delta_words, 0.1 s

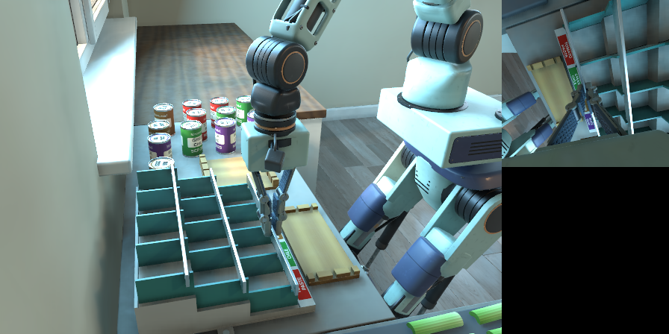R 37 440 598, 0 100 0, -98 0 -22, 4. Base. Camera 1299, 0 48 88, 100 0 0

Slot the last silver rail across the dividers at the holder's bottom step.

R down 4 tipaway 0 close 4 B500500500
